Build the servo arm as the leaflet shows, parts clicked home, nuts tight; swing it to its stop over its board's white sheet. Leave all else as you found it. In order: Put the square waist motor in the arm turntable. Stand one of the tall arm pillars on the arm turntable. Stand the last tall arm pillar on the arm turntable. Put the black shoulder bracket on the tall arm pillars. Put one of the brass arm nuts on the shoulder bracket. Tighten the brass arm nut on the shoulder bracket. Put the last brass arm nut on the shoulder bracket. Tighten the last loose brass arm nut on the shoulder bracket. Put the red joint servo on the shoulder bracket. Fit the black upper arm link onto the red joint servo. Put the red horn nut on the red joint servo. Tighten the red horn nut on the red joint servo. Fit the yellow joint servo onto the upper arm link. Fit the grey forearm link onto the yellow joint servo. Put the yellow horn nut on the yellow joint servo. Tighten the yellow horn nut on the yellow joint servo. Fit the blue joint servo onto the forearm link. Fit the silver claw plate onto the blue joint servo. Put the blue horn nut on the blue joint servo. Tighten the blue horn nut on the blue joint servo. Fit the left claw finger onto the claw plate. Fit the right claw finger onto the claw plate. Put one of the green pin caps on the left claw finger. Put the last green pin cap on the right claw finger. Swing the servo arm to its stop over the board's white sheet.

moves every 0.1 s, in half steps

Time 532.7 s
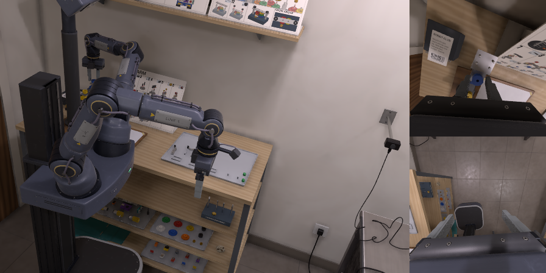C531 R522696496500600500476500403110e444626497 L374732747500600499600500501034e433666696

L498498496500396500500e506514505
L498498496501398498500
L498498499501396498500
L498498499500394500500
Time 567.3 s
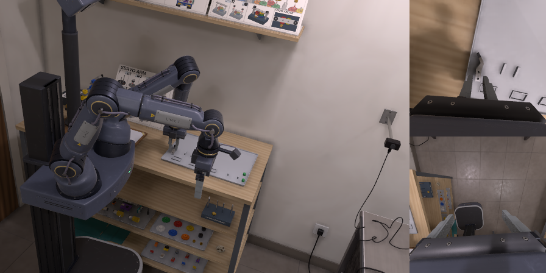C531 R522696496500600500476500403110e444626497 L494775663499600501598501480023e499649623

L499506502
hold
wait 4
L499500502
hold
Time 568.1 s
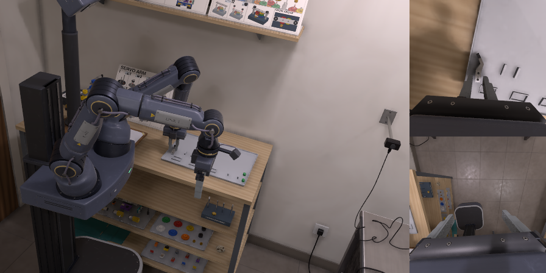C531 R522696496500600500476500403110e444626497 L494776663500600501598500480023e499649624

hold
hold
L497498500500500500503
hold
L498506499
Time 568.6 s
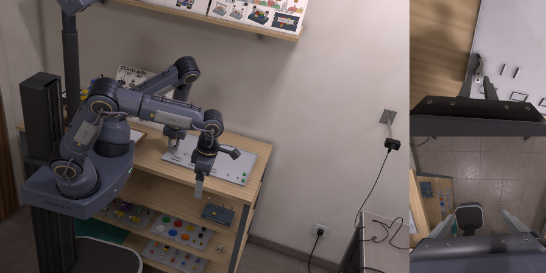C531 R522696496500600500476500403110e444626497 L494776663500600501598500480026e499649624

L500522497500498500500
L498526499
L498518499
L498510499
